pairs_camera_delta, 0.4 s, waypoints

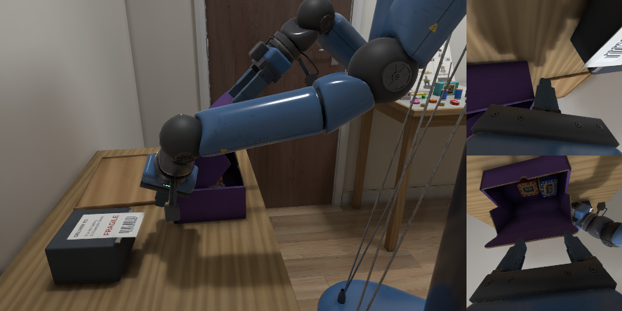R 11 -125 730, -69 69 21, 10 38 -92, 76. L -151 90 715, -32 52 79, -94 -26 -21, 0. Base. Camera 1211, -3 -92 -38

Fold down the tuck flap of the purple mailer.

R: position x=+11 y=+52 z=+23 rotation rx=+0.2 ry=+0.5 rz=-0.4 grip=+1 | L: position x=+1 y=+2 z=+1 rotation rx=+0.1 ry=+0.3 rz=-0.3 | base forward=+0 left=+0 turn_left=+0.0
